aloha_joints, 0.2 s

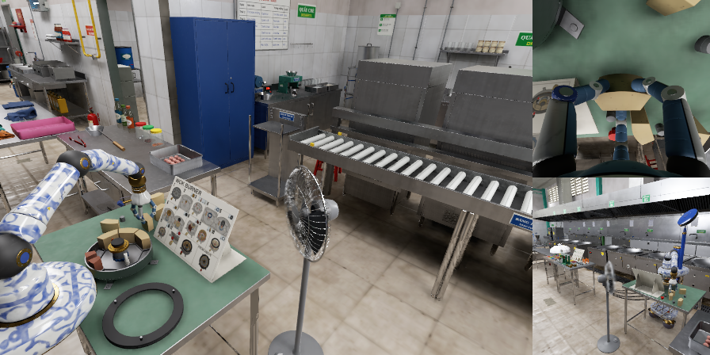R joints -53 62 -12 62 13 57 -29, 472 442 58, 0 0 -100, 35 94 0, 42, tips 0 -28 146, 23 12 146, -29 17 146. Torso joints 593. Base. Camera 275 -875 880, 50 74 -44, 84 -55 3
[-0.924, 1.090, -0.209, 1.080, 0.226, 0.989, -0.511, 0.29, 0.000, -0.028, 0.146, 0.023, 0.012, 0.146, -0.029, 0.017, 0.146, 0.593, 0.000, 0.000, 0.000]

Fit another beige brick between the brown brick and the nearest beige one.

[-0.936, 1.023, -0.223, 1.114, 0.226, 1.023, -0.504, 0.19, 0.000, -0.021, 0.143, 0.014, 0.011, 0.143, -0.018, 0.008, 0.142, 0.593, 0.000, 0.000, 0.000]
